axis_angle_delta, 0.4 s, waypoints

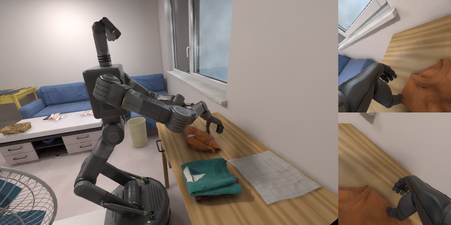R 597 -97 821, 0 0 -100, 100 1 0, 47, tips 15 16 124, 21 78 125, 4 78 125, -12 79 121, -27 81 109. L 485 104 825, -4 -3 -100, -73 -68 4, 46, tips 15 -16 124, 21 -78 125, 4 -78 125, -12 -79 122, -27 -81 109. Base. Camera 133 -915 1362, 19 90 -39, 97 -23 -7

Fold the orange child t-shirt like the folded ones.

right position: 0.1 0.1 -4.1; rotation: -0.21 0.97 -0.14 0.7; gripper: 4.7; thumb: 0.0 0.0 0.0; index: 0.0 0.0 0.0; middle: 0.0 0.0 0.0; ring: 0.0 0.0 0.0; little: 0.0 0.0 0.0
left position: 0.1 0.0 -4.5; rotation: -0.32 0.31 0.89 2.5; gripper: 4.7; thumb: 0.0 0.0 0.0; index: 0.0 0.0 0.0; middle: 0.0 0.1 0.0; ring: 0.0 -0.1 0.0; little: 0.0 0.0 0.0
base: 0.0 0.0 0.0
